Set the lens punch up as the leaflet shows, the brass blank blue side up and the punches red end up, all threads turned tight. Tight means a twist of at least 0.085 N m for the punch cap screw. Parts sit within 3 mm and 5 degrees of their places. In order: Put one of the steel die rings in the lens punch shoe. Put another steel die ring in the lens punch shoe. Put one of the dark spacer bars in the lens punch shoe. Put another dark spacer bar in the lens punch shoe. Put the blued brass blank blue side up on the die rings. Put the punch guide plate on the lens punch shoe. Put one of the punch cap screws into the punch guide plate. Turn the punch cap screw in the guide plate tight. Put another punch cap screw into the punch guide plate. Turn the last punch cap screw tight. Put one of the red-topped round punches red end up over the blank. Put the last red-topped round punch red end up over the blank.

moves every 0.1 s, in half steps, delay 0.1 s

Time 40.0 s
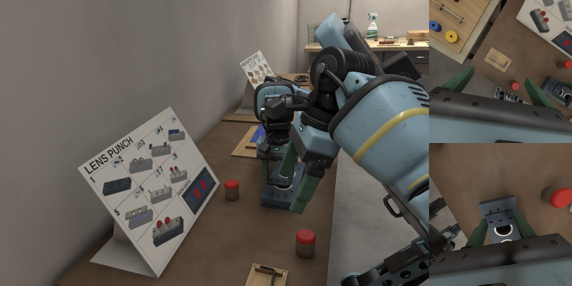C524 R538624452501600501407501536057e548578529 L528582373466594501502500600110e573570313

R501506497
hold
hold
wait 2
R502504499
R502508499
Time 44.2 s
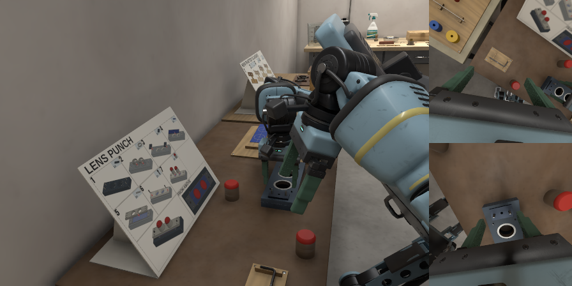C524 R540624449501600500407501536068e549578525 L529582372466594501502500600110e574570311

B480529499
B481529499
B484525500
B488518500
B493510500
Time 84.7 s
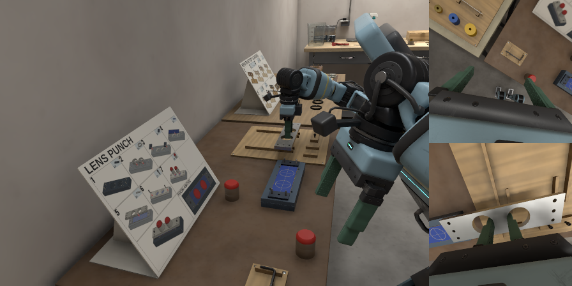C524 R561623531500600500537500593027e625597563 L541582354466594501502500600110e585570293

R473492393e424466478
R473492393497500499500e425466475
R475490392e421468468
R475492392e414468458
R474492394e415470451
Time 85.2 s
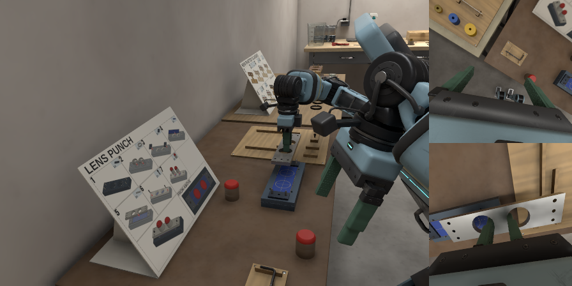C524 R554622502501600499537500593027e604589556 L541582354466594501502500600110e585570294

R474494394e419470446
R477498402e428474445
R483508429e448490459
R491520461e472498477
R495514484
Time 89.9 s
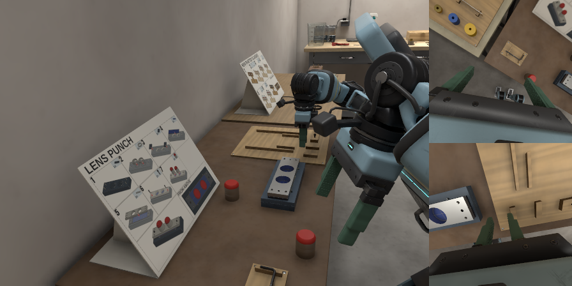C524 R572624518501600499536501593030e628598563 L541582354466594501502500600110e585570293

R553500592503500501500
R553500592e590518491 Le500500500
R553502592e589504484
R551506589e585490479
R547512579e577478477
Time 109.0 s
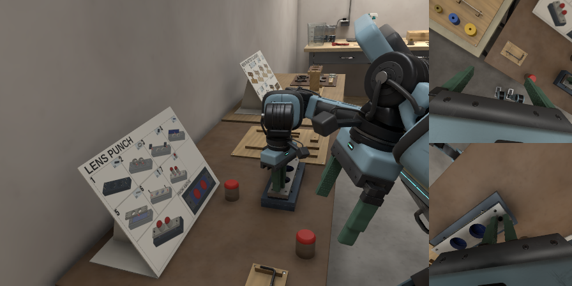C524 R538627451501600499440500420015e565587522 L541582354466594501502500600110e585570294

R500500500500384500500e497512499
R500500500498384501500
R501500497498384501500
R500502500501386502500e497514499
R500502500501392502485
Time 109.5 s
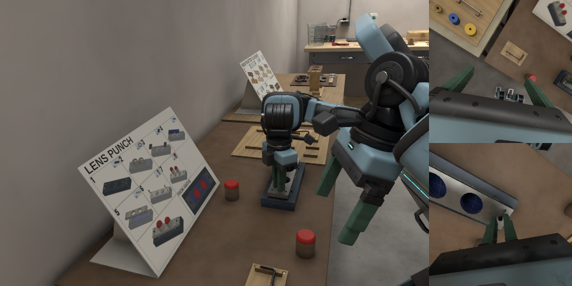C524 R538627451501600499544498410015e564592522 L541582354466594501502500600110e585570294

R500502500500462500500
R500502500499554498500e502488499
R500502500500604500500
R500502500500616500500
R500502500499618498500e502486503
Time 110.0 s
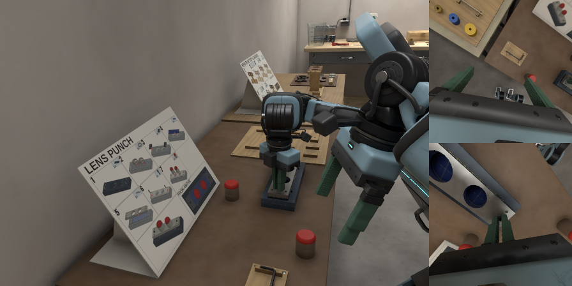C524 R538628451500600499547499412007e564591522 L541582354466594501502500600110e585570293

R500502500499616498500
R500502500500616500500
R500500500500614500500e504486502
R500500500500616500500
R500500500500616500500e503482498
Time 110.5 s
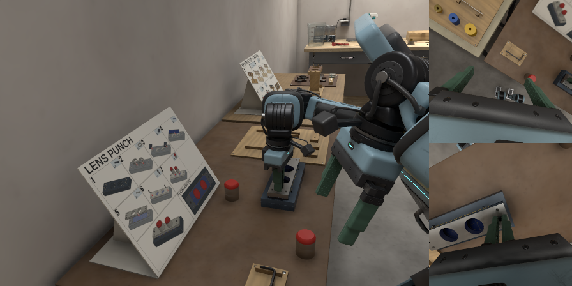C524 R538628451500600499442499418007e565588522 L541582354466594501502500600110e585570294

R500500500499616498500
R500500500499614498500e505482501
R499500498500614500500
R499500498500616500500
R499500498500616500500e503484498
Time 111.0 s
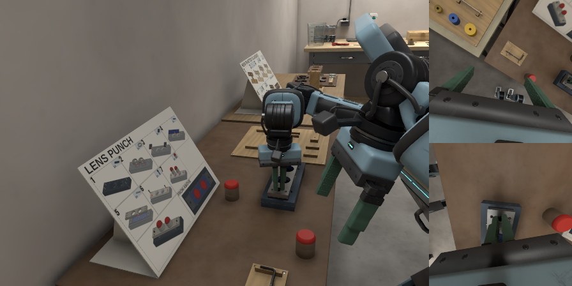C524 R539628451501600499401501514007e566583523 L541582354466594501502500600110e585570294

R500500500500616500500
R498500501500616500500e507478500
R498500501500616500500
R498500501500616500500
R498500501500616500500e506480499
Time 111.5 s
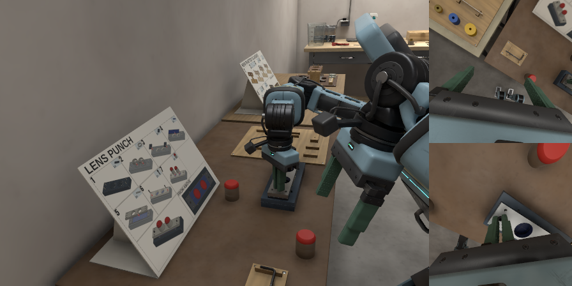C524 R539628451501600499468501595007e567579523 L541582354466594501502500600110e585570294

R498500501500616500500
R498500501500616500500e508478498
R498500501500614500500
R498500501500612500500e508478498
R498500501500578500500
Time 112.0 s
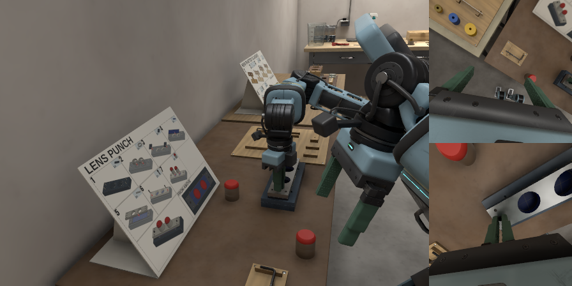C524 R539628450501600499570500572007e569574522 L541582354466594501502500600110e585570294

hold
R499500503500504500500
hold
R500500500
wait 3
R500500500500492500510
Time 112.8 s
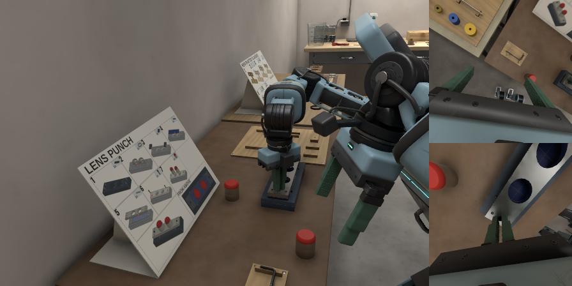C524 R539628450501600499590500544007e570572522 L541582354466594501502500600110e585570294

R498498501500452500507
R498498501501408502500
R498500501501388502500e495516503
R500500500500384500500
R500500500500384500500
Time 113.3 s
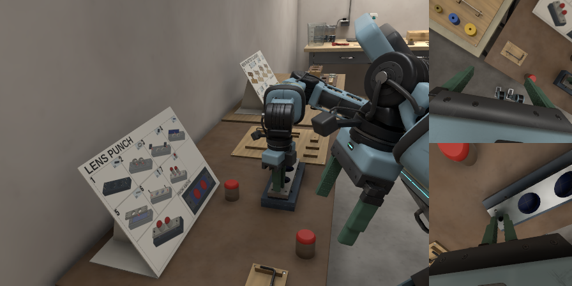C524 R538627451500600499551501586014e569575522 L541582354466594501502500600110e585570294

R500500500500384500500e495518503
R500500500500384500500
R500500500500384500500
R500502500500384500500e497514502
R500502500501386502500
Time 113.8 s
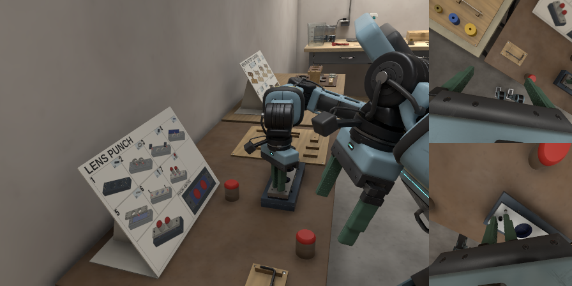C524 R538627451501600499446501584014e567581523 L541582354466594501502500600110e585570294

R502500499501386502500
R502500499500384500500
R500500500500384500500e496516500
R500500500500384500500
R500500500500384500500e496512498
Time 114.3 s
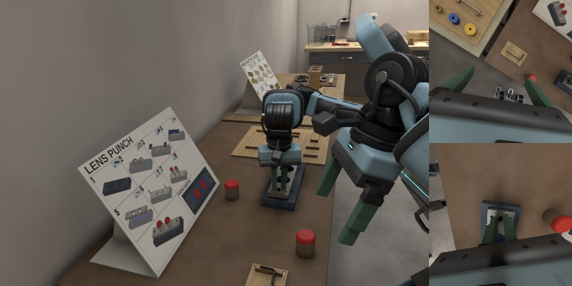C524 R538627451501600499400501491014e565585523 L541582354466594501502500600110e585570293

R500502500500384500500
R499498498501384502500
R499498498499386503500e496510498
R500502500500386500500
R501502502500384500500
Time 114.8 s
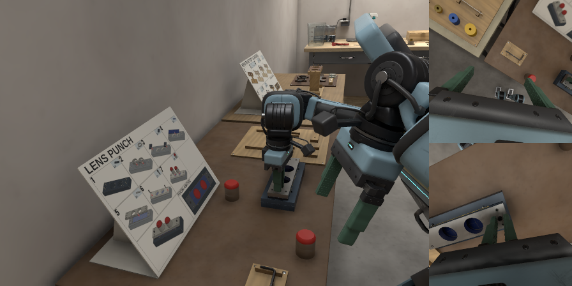C524 R538627450500600499463499407014e564589522 L541582354466594501502500600110e585570294

R500502500500384500500e498512501
R500500500500384500500
R502500499500384500500
R500502500500400500486e498510501
R500500500500482500500
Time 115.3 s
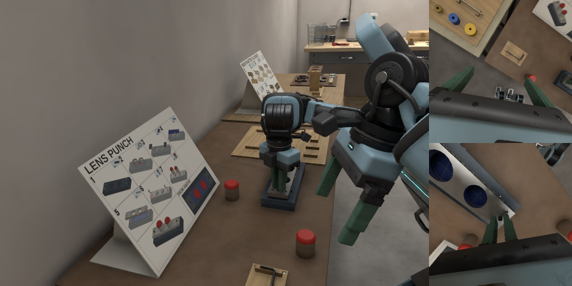C524 R539628451501600499566499425014e563593521 L541582354466594501502500600110e585570294

R500498500500570500500
R500498500500610500500e505486504
R500498500500616500500
R500498500500616500500e504482502
R500498500500614500500
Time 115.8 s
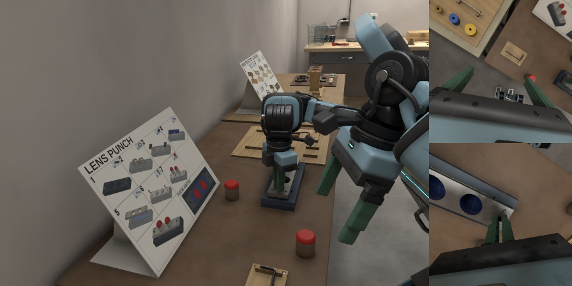C524 R538628451501600499521499402008e564591522 L541581354466594501502500600110e585570293

R500498500500616500500
R500498500500616500500e504486502
R500498500500614500500
R500498500500614500500e504480500
R499498498500616500500
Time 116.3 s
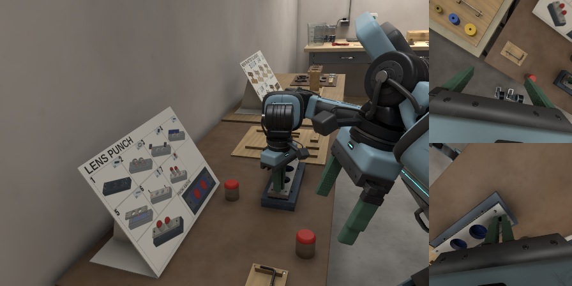C524 R538628451500600499423500436008e565588522 L541582354466594501502500600110e585570293

R499498498500616500500e505480501
R499498498500616500500
R500498500500616500500
R500498500500616500500e507482503
R499498498500614500500
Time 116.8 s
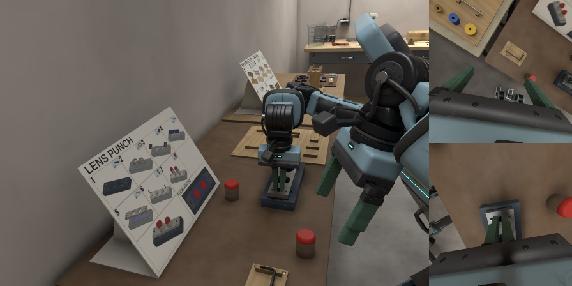C524 R539628451501600499408501540007e566583523 L541582354466594501502500600110e585570294

R497498499500616500500e504484500
R497498499498616501500
R498498501498614501500e508480502
R498498501500616500500
R498498501500616500500e507476496
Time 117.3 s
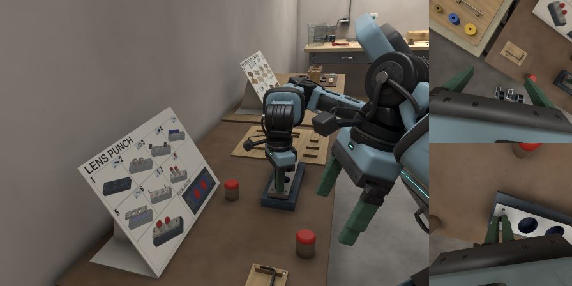C524 R539628451501600499494501600008e567578523 L541582354466594501502500600110e585570294

R498498501500616500500
R498498501500616500500
R498498501500608500500e508478498
R498498501500566500500
R498498501501522502500
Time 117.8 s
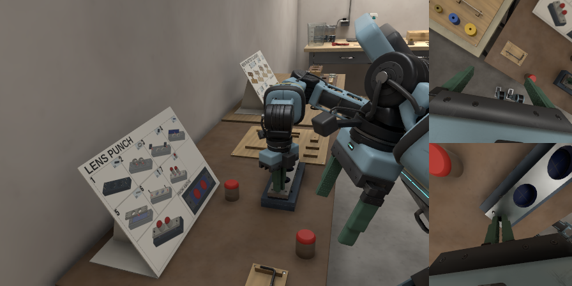C524 R539628450501600499585500552007e569573522 L541582354466594501502500600110e585570294

hold
hold
R498496501500454500510
R498494501500406500507
R498494501501390502500e495516503
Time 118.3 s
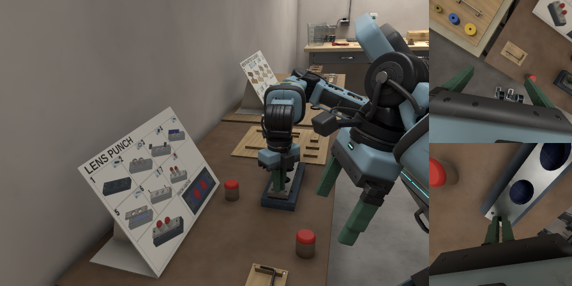C524 R539628450501600499583500556007e569573522 L541582354466594501502500600110e585570294

R500500500501388502500
R500502500500390500500e495518503
R500502500500390500500
R500500500500390500500
R502500499500390500500e496514500
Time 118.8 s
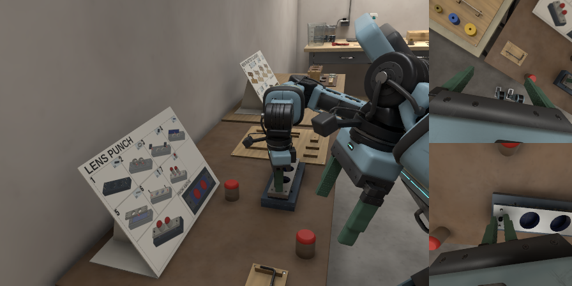C524 R538627451500600499493501600014e567578523 L541582354466594501502500600110e585570294

R500500500500388500500
R500500500501388502500
R500500500501390502500e495516499
R500500500500390500500
R502500499500390500500e497510499
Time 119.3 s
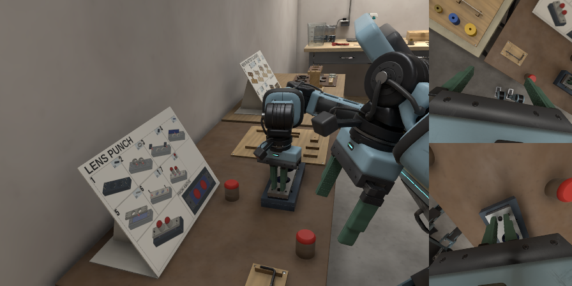C524 R538627451500600499410501543014e566583523 L541582354466594501502500600110e585570294

R502502499500390500500
R500500500500390500500
R500500500500390500500e495512496
R500500500501388502500
R500500500501388502500
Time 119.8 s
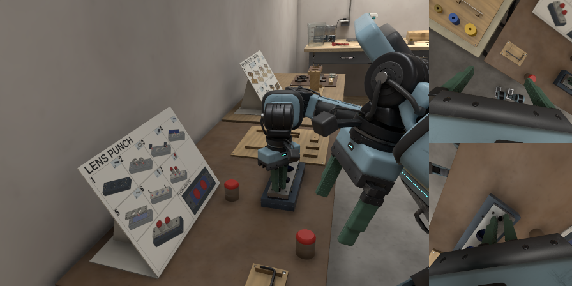C524 R538628451501600499417500444014e565587522 L541582354466594501502500600110e585570294

R500502500500390500500e497512499
R500500500500390500500
R500502500500390500500
R499504498500404500486
R500502500500484500500e501498502
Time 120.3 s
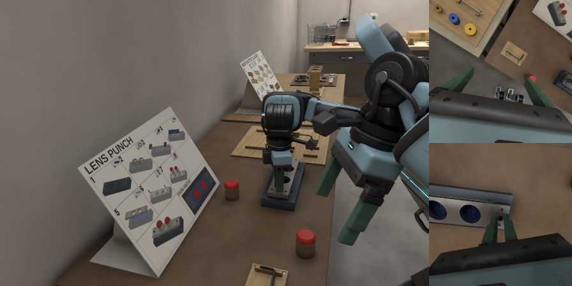C524 R538628451501600499508499400014e564591522 L541582354466594501502500600110e585570294

R500500500500568500500
R502500499500606500500
R502500499500612500500e504484502
R502500499500612500500
R502500499500612500500e504484502 Le503498501
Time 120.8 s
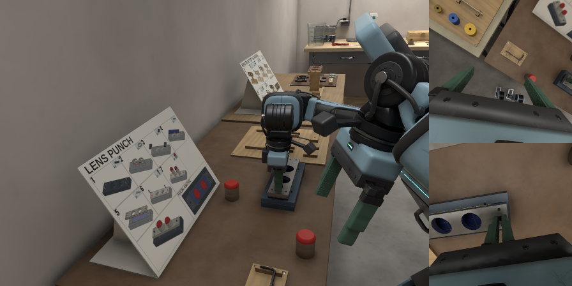C524 R538628451501600499460500408007e564589522 L541582354466594501502500600110e585570293

R502500499499612498500
R501500497499612498500e505486504
R501500497500612500500 Le497504499
R499500498500612500500e507480503
R499500498500614500500
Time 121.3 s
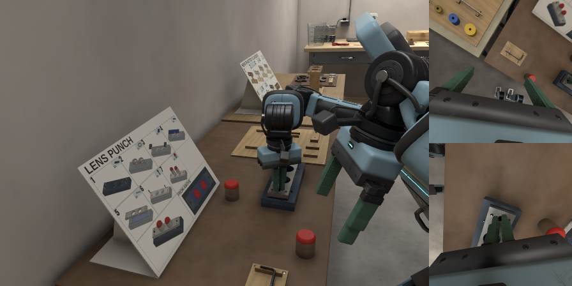C524 R538628451501600499400501490007e565585522 L541582354466594501502500600110e585570293

R499500498500612500500
R499500498498612501500e505484501
R499500498498612501500
R497500499500612500500
R497500499500612500500e506478499
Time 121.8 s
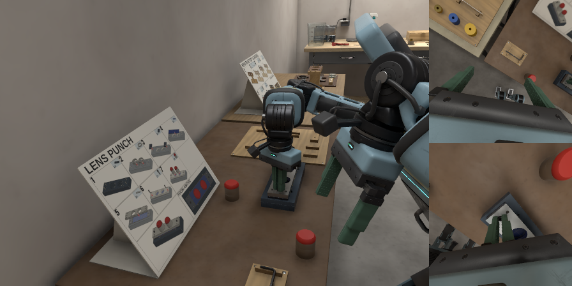C524 R539628451501600499444501583007e567581523 L541582354466594501502500600110e585570294

R497500499500612500500
R497500499500612500500
R497500502500614500500e507482500
R497500502500614500500
R497500502501612502500e509476499
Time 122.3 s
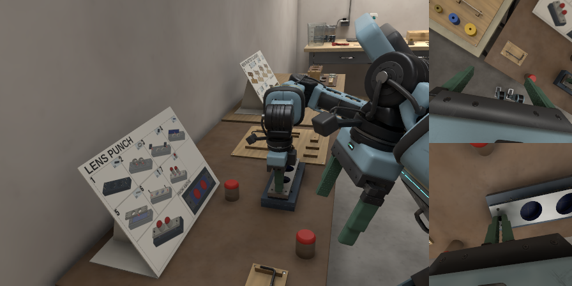C524 R539628450501600499545500589007e568576522 L541582354466594501502500600110e585570294

R497500502501604502500
R497500502501566502500
hold
R498500504500504500500
hold
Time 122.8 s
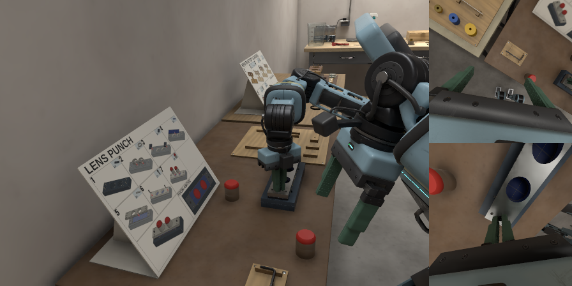C524 R539628450501600499593500537007e569573522 L541582354466594501502500600110e585570294

R498498504501492502510
R498498504501452502507
R498496501501408502500e496512500
R500498500500390500500
R502498499500388500500
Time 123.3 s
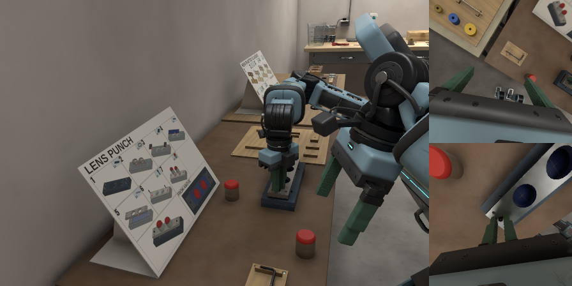C524 R538628451500600499574501567014e569574522 L541582354466594501502500600110e585570294

R500498500500388500500e493518500
R500500500501388502500
R500500500501388502500e495514499
R500502500500388500500
R500500500500388500500
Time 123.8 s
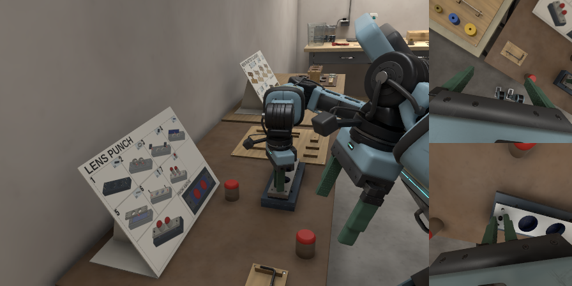C524 R539627451500600499477501597014e567579523 L541582354466594501502500600110e585570294

R500500500500388500500e495516499
R500500500500388500500
R500500500501388502500e495510496
R499500498501388502500
R500500500500386500500
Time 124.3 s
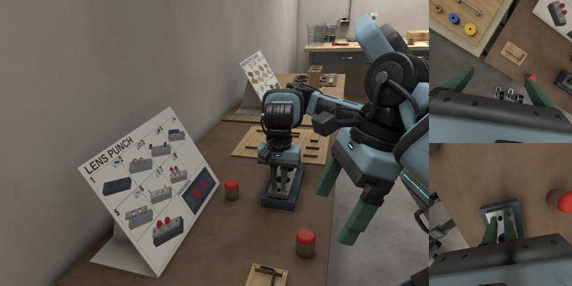C524 R538627451501600499404501527014e566584523 L541582354466594501502500600110e585570294

R500502500500388500500e496512498
R500500500500390500500
R502500499500388500500
R500500500500386500500e496516500
R500502500501388502500
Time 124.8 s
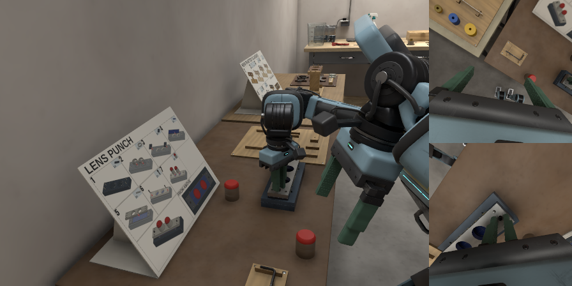C524 R538627451501600499430500428014e564588522 L541582354466594501502500600110e585571294

R500504500501390502500e498512501
R500504500500388500500
R500502500500404500486
R500502500500484500500e500500500
R500500500500570500500
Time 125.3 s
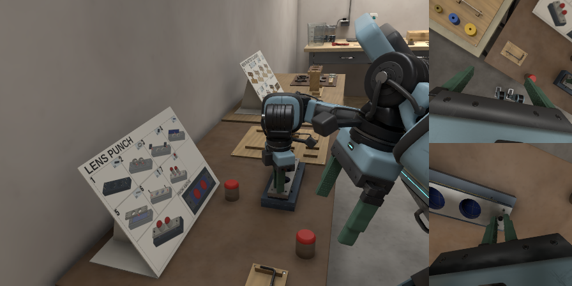C524 R538628451501600499524499403012e564592522 L541582354466594501502500600110e585570294

R499500498500608500500e503484501
R499500498500614500500
R499500498500616500500
R500500500500616500500e505484504 Le501500502
R500500500500616500500
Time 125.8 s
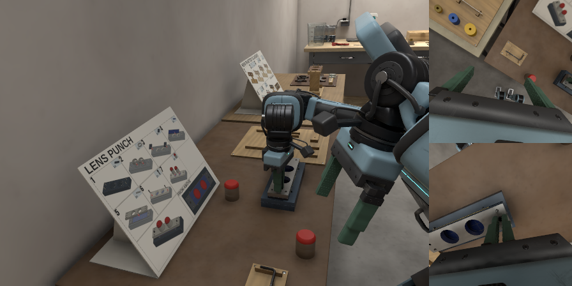C524 R538628451501600499439500421008e564589522 L541582354466594501502500600110e585570293

R499500498500616500500
R499500498500616500500e504480500
R499500498500614500500
R499500498500614500500
R498500501500616500500e507482503
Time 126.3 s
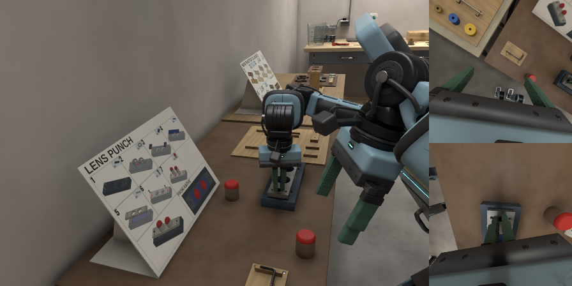C524 R539628451501600499402501518008e565585522 L541582354466594501502500600110e586570293

R498500501498616501500
R500500500500616500500
R501500502499616498500e507484503
R500500500500474500500
hold
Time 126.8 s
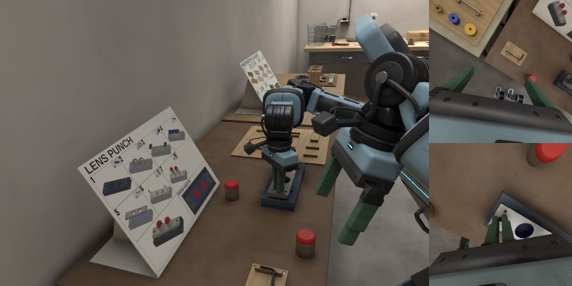C524 R538628450501600499471501596008e567580523 L541582354466594501502500600110e586570293

hold
hold
hold
R500500500500516500500
R499500503500536500500
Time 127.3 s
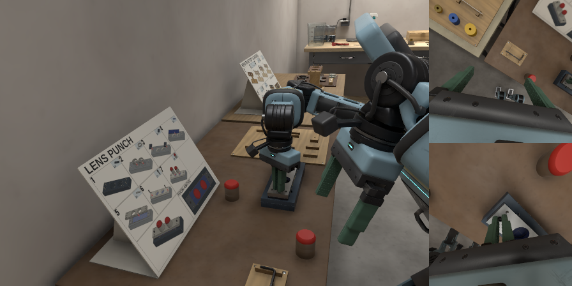C524 R538628450500600499442501581008e566582523 L541582354466594501502500600110e586570293

R499500503500560500500
R499500503500578500500e505486501
R499500503500566500500
R500500500500482500500
hold
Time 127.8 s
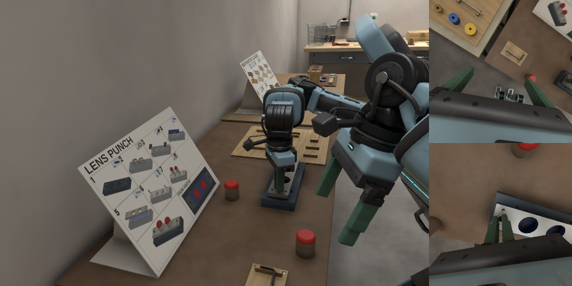C524 R539628451500600499489501599008e567580523 L541582354466594501502500600110e585570293

hold
hold
hold
R500500500500500500510
R500500500500500500507
hold
